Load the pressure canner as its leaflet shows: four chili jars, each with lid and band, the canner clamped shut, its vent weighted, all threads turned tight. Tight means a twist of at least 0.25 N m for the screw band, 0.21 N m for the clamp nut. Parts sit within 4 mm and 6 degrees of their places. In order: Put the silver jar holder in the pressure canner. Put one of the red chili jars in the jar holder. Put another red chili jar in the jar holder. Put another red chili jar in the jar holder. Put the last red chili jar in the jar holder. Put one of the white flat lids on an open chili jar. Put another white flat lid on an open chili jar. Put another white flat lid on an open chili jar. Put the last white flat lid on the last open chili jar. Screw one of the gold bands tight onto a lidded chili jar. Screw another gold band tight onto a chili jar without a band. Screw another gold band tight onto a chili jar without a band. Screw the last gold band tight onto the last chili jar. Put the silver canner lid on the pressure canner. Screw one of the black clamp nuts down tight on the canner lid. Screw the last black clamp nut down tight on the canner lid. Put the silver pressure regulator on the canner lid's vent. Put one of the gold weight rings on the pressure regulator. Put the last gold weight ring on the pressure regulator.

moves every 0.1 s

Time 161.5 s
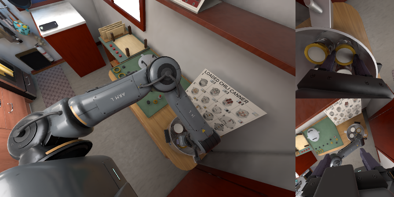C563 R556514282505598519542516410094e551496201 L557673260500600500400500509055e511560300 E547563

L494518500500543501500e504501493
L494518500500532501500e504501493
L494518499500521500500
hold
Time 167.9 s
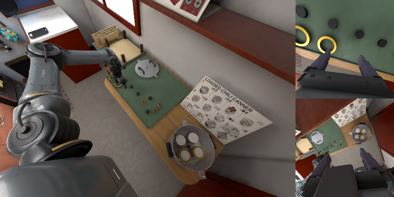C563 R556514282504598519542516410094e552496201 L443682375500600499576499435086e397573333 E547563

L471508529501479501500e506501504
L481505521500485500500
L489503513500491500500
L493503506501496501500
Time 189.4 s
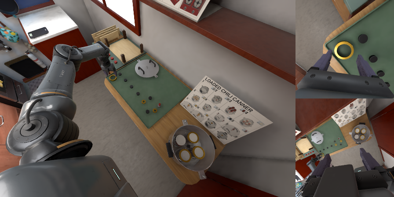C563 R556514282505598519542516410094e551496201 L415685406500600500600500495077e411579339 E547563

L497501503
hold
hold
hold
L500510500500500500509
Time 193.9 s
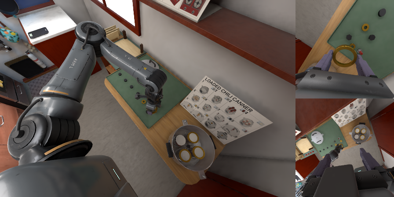C563 R556514282505598519542516410094e551496201 L508656311500600500535500594071e452559342 E547563

L542489457500484500500e558484482
L541489458499484500500e555487477
L542490457499484500500e553486473
L542492457500484499500e550491470
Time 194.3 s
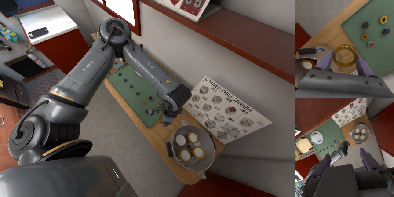C563 R556514282505598519542516410094e551496201 L527651292499600500511500599071e477552332 E547563

L542494457500485499500e547500468
L541499457500485500500e544505467
L540505459500485500500e542510464
L533520465500488500500e534518469
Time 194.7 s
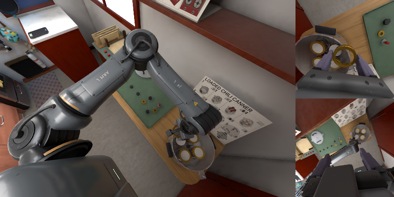C563 R556515282505598519542516410094e551496201 L545650272499600500487500599071e498554316 E547563

L525533475500491499500e527525473
L513535486500495499500
L506528495500497499500
L501518500
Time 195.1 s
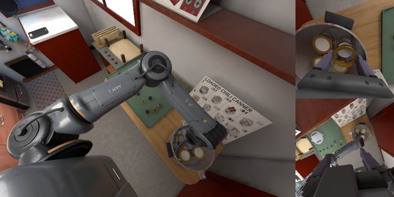C563 R556515282504598519542516410094e551496201 L555664263500600500475500597071e506564308 E547563

L500509501500498499500
L500504501
hold
hold
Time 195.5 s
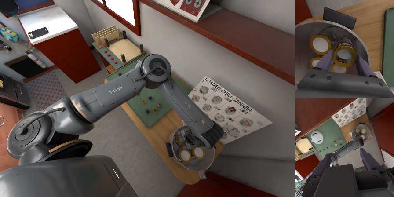C563 R556515282504598519542516410094e551496201 L555667263501600500473500596071e506566308 E547563

hold
L499509500
L499517500
L499516500
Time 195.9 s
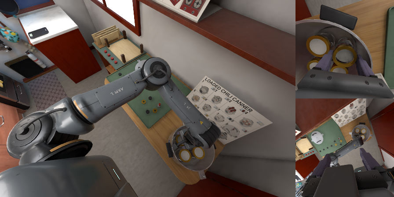C563 R556515282504598519542516410094e551496201 L554671263500600500473500596071e506569308 E547563

L500512500
L500509500
L500507500
L500504500
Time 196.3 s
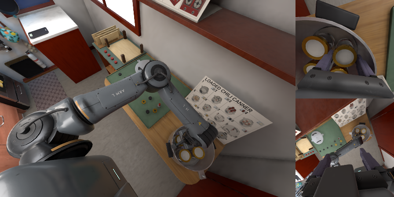C563 R556515282504598519542516410094e551496201 L555675263500600500473500596071e507571307 E547563

hold
hold
L500502500500510500500e502496498
L500502500500522500500
L500502500500534500500
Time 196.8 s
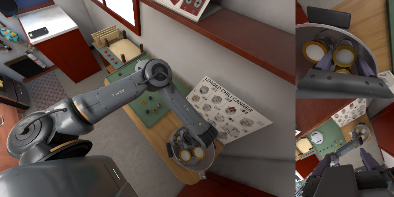C563 R556514282504598519542516410094e551496201 L555674263500600500495500600071e507569307 E547563

L499502500500544500500e504486493
L499502500500550500500
L499502500500553500500e506483488
L499502499500553500500
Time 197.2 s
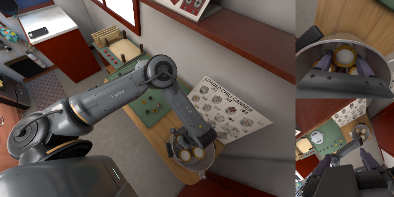C563 R556514282505598519542516410094e551496201 L555674263500600500565500576071e509562303 E547563

L499502499500553500500e504491492
L499503500500554500500
L499503500500554500500e502499496
L499503500501553500500e500506501
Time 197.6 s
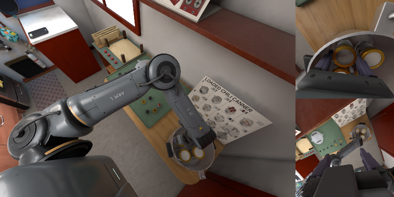C563 R556515282505598519542516410094e551496201 L555675263500600500599500515071e510559301 E547563

L499503500501553500500
L499503500500554500500e501500498
L499503500500554500500e499505503
L499503500500554500500e500504501
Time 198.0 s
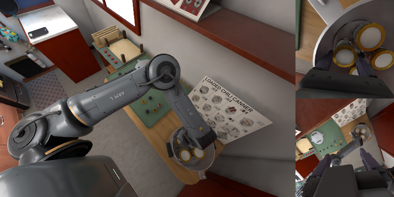C563 R556514282504598519542516410094e551496201 L555674263500600500579500439071e510559301 E547563

L499503500500554500500e500503501
L498503500500553500500e500501500
L498503500500553500500e500500500
L498503500500554500500e500502501
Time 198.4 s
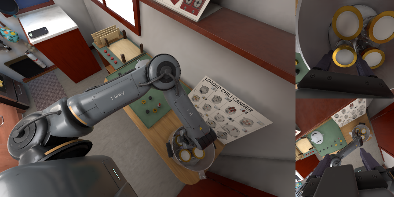C563 R556514282504598519542516410094e551496201 L555675263500600500500500400071e510559301 E547563

L499503501500554500500e500502501
L499503501500554500500e501501498
L499503501500554500500e500501500
L499503500500553500500e500501500
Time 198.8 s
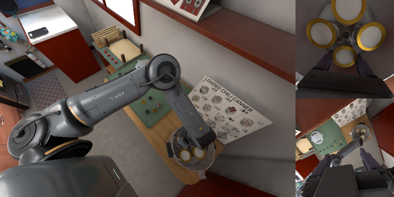C563 R556514282505598519542516410094e551496201 L555675263500600500434500425071e510559301 E547563

L499503500500553500500e500503501
L499503500500554500500e500503501
L499503500500553500500e500504501
L499503500500550500500
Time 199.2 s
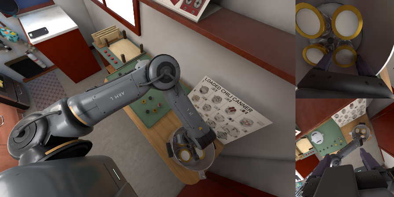C563 R556514282504598519542516410094e551496201 L555675263500600500400500496071e510559301 E547563

L499503500500545500500
L499503500500535500500
L499503500500523500500
L499503500500512500500
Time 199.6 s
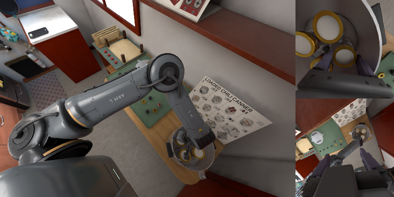C563 R556514282505598519542516410094e551496201 L554675263500600500412500548071e511555298 E547563

hold
hold
L499503500500500500510
L499503500500500500506
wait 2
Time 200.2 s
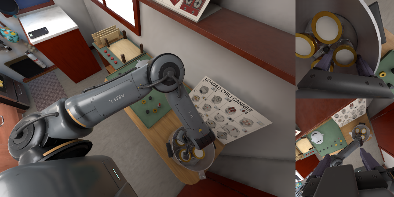C563 R556514282505598519542516410094e551496201 L554675263500600500413500549075e511555298 E547563

hold
hold
L500498500
L501495500500495500500
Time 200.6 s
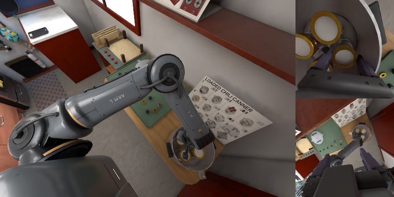C563 R556514282504598519542516410094e551496201 L554676263500600500413500549077e511555298 E547563

L501492500500488500500
L500493500500479500500
L500494500500473500500
L500496501500474500500
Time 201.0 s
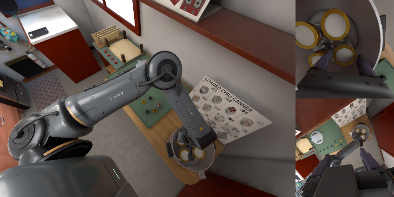C563 R556514282504598519542516410094e551496201 L554673263500600500404500527077e510556301 E547563

L501497500500479500500
L500499500500488500500
hold
hold
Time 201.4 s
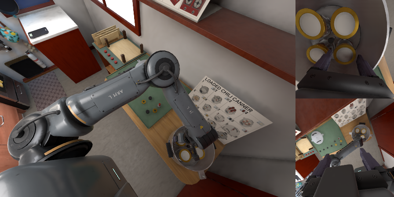C563 R556514282504598519542516410094e551496201 L554672263500600500400500502077e509557302 E547563

hold
L500500500500491500478
L500500500500479500500
L500500500500468500500
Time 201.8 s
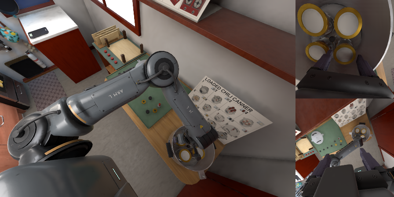C563 R556514282504598519542516410094e551496201 L554672263500600500401500487074e509559303 E547563

L500500499500459500500
L500500500500454500500
L500500500501451501500
L500501500500450501500
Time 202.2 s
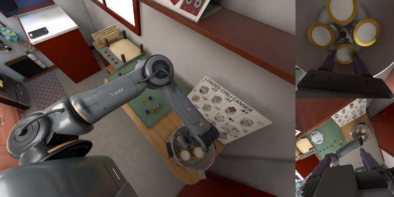C563 R556514282504598519542516410094e551496201 L554672263500600500425500434055e507565306 E547563

L500501500500450500500
L499500501501450500500
L500500499500450500500
L500500500500449500500
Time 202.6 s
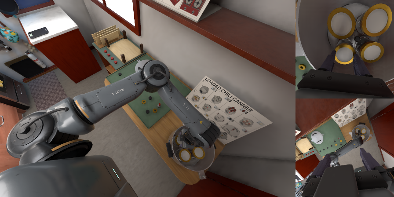C563 R556514282504598519542516410094e551496201 L554672263500600500502500400055e506573309 E547563

L500500501500449500500e498504502
L500500499500450500500
L500500500501450500500e502498498
L500501500500452500500
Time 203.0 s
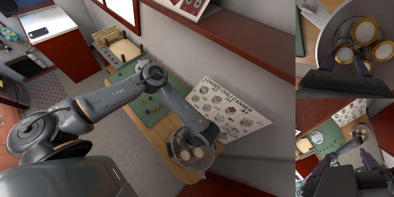C563 R556514282504598519542516410094e551496201 L554672263500600500572500430055e505575309 E547563

L501500500500457500500e501499499
L500500500500466500500e501494499
L500500500500477500500
L499504500500488501500
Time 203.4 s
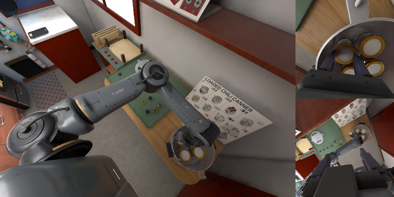C563 R556514282504598519542516410094e551496201 L554672263500600500597500476055e505574309 E547563

L499507500500498500500
L499506500500510500500
L498506500500521500500
L498507500500533500500
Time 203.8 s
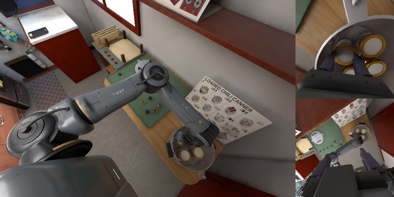C563 R556514282505598519542516410094e551496201 L554673263500600500593500464054e505574309 E547563

L498509500500544500500e504489495
L497511500500551500500e504491495
L497512500500553500500e503497496
L496514500500554500500e504495495
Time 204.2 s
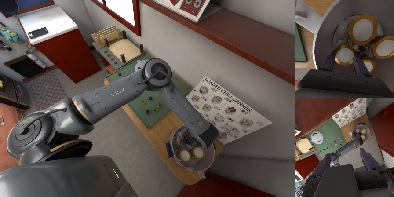C563 R556515282505598519542516410094e551496201 L555673263500600500555500417054e507569307 E547563

L495516500500554500500
L495517500500554500500
L494519500500554501500
L494519500500554501500
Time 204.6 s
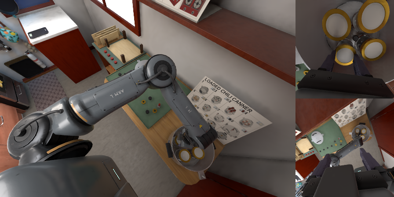C563 R556515282505598519542516410094e551496201 L555673263500600500468500405054e509562304 E547563

L498501499500493500500
hold
hold
hold
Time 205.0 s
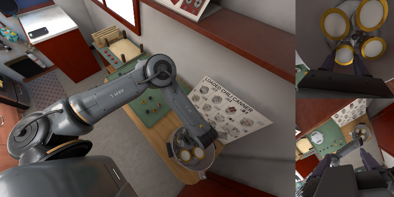C563 R556514282505598519542516410094e551496201 L554673263500600500474500403054e508562304 E547563

L500501500
L500501500500500500500
R500501500 L500499500500495500500
L500497500500489500500
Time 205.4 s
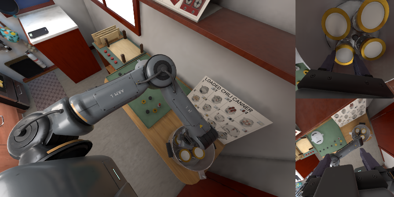C563 R556514282504598519542516410094e551496201 L554673263500600500480500402055e508563304 E547563

L501497501500480500500
L501499500500473500500
L501500500500476500500
L501500500500483500500
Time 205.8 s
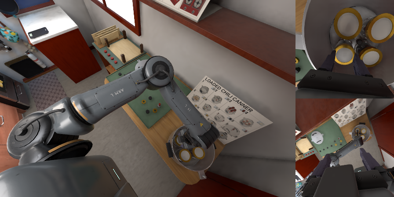C563 R556515282504598519542516410094e551496201 L555672263500600500512500401055e508566306 E547563

L500504501500490500500
L499508500500498500500
L499507500500509500500e502498498
L498508500500521500500e503495495
